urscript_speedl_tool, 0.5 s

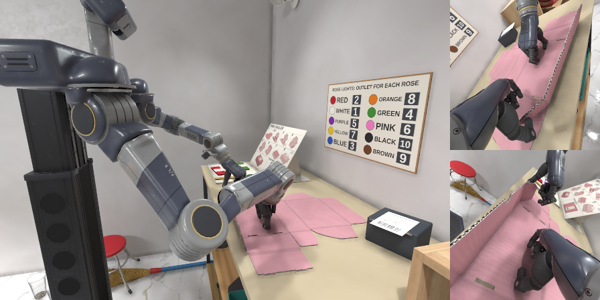R 120 415 713, 1 100 -1, -12 1 99, 30, tips 16 16 107, 16 78 107, 6 44 74, -10 40 66, -21 39 60. L 36 372 897, 0 100 1, -87 0 49, 30, tips 16 -16 107, 16 -78 107, 6 -44 74, -10 -40 66, -21 -39 59. Base. Camera 414, 0 21 98, 100 2 0

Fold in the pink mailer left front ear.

speedl(in_tool([0.000, 0.000, 0.000, 0.00, 0.00, 0.00]), a=5) # right
rq_move(175) # right
set_thumb([-0.003, 0.001, -0.001]) # right
set_index([0.000, 0.000, 0.000]) # right
set_middle([0.000, 0.000, 0.000]) # right
set_ring([0.000, 0.000, 0.000]) # right
set_little([0.000, 0.000, 0.000]) # right
speedl(in_tool([0.056, -0.059, -0.026, 0.01, 0.00, 0.67]), a=5) # left
rq_move(177) # left
set_thumb([0.000, 0.000, 0.000]) # left
set_index([0.000, 0.000, 0.000]) # left
set_middle([0.000, 0.000, 0.000]) # left
set_ring([0.000, 0.000, 0.000]) # left
set_little([0.000, 0.000, 0.000]) # left
set_base([0.000, 0.000, 0.000])
